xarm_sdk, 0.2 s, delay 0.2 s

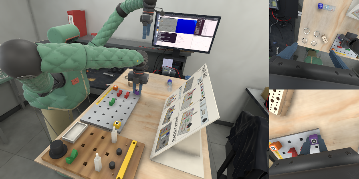R 658 -133 1117, 0 0 -100, 100 -5 0, 25. L 633 111 1401, 0 0 -100, 0 -100 0, 110. Base. Camera 817 -861 1581, -20 83 -52, 96 27 6
right.set_servo_cartesian([658.2, -133.1, 1116.9, 179.9, -0.2, 86.9])
right.set_gripper_position(191)
left.set_servo_cartesian([632.6, 111.5, 1401.2, -179.9, 0.2, 0.1])
left.set_gripper_position(850)
base.move(0.0, 0.0, 0.0)

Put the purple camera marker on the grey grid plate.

right.set_servo_cartesian([658.2, -133.4, 1108.9, 179.9, -0.2, 87.0])
right.set_gripper_position(107)
left.set_servo_cartesian([632.3, 111.4, 1401.4, -180.0, 0.2, 0.1])
